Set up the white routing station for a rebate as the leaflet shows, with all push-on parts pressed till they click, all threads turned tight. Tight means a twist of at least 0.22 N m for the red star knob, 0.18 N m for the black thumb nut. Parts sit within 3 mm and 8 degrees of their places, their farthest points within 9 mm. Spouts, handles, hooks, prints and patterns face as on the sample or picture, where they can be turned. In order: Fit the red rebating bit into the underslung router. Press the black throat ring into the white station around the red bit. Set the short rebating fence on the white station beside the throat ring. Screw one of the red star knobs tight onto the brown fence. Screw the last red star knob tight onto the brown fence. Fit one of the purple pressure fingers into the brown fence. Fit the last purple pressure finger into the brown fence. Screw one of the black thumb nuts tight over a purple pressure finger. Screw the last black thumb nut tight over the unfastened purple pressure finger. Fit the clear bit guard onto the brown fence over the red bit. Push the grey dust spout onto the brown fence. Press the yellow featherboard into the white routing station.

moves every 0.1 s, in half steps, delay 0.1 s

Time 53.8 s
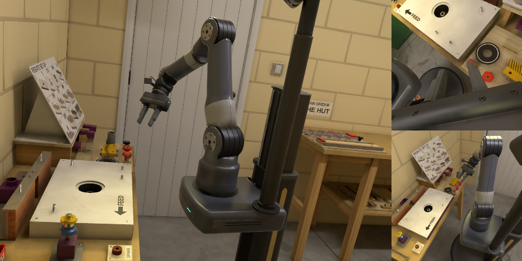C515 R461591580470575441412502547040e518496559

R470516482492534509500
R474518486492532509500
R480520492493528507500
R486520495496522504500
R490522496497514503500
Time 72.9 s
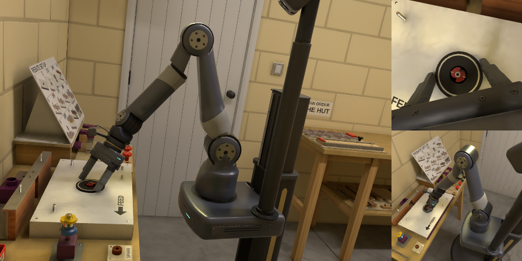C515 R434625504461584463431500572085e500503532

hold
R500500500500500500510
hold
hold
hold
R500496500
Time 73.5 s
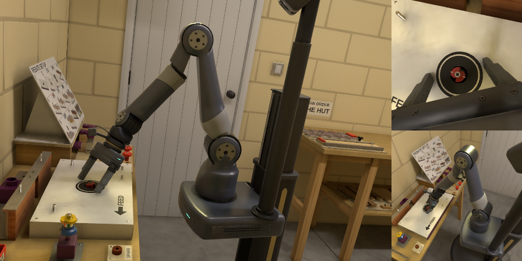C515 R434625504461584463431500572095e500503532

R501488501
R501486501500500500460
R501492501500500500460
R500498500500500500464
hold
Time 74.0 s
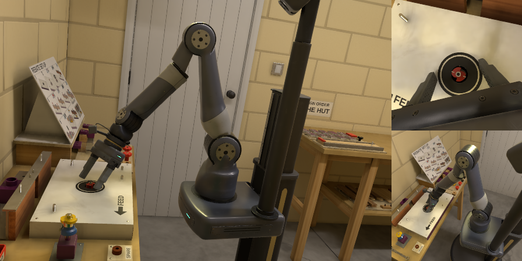C515 R434623504461584463431500572076e502503532

hold
hold
hold
hold
R501502501
R501508501
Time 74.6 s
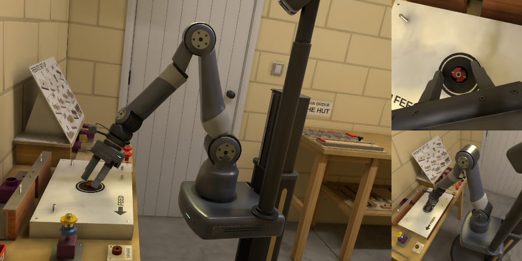C515 R434623504461584463431500572054e502503532

R500512500
R500512500
R500510500
R501516501
R500520500
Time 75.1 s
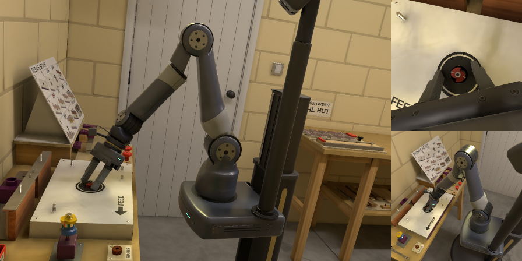C515 R434625504461584462431500572054e500503532

R500524500
R500526500
hold
hold
R500530500
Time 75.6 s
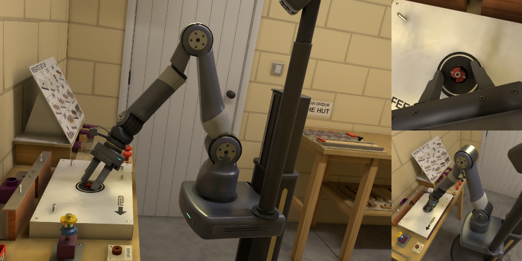C515 R434625504460583462431500572054e499504532

R500532500
R501534499
R500534500
hold
hold
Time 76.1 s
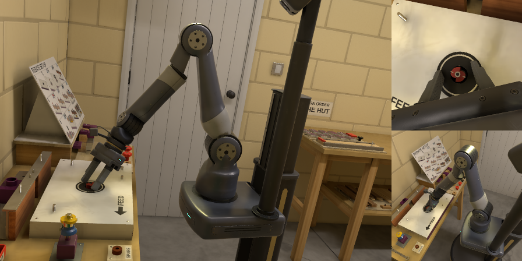C515 R434625504460583461431500572054e499504532

R500520500
R500502500
R501478499504496496500
R501452499506490497492
R496436499510482498500
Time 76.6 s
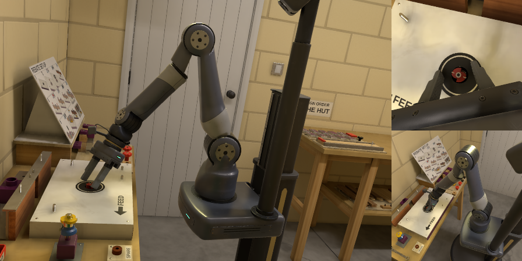C515 R434622504462584462429500571054e502503532

R484440496517474497500
R464454488518468495500
R447470483520466494500
R442482480520468494500
R440486481518468495500
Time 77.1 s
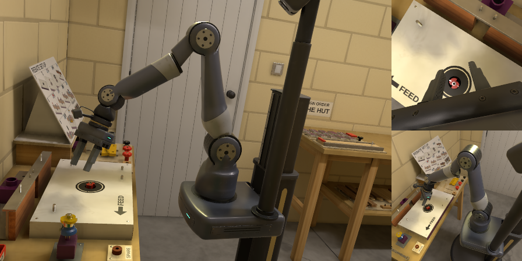C515 R425610501475591467413494549046e505502531

R440488481518468495500
R442490480520468494500
R443490481520468494500
R443490481521468495500
R446490484521468495500
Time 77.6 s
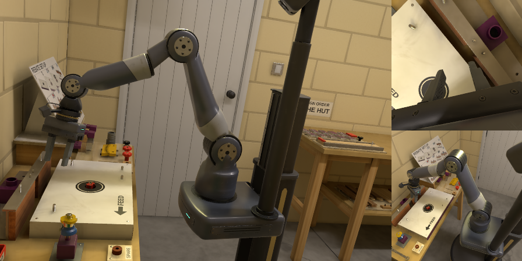C515 R408607495489597479402494520046e489509526

R450492485520468494500
R457498487518470495500
R466506489517474497500
R476512493514478497500
R486518500511482497500
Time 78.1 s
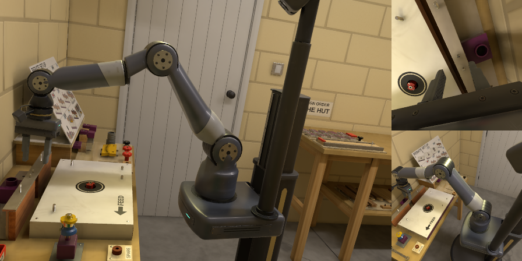C515 R396607491498600495400498491046e476521518

R493522502508488497500
R499524501504494499500
R500516500
hold
hold
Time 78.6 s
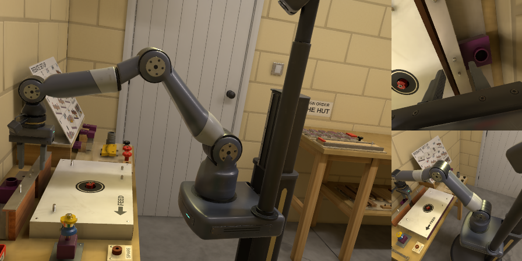C515 R395612491500600500401500484046e471526516

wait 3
R503498503
hold
R503496503
hold
hold
R503516503
R501532504
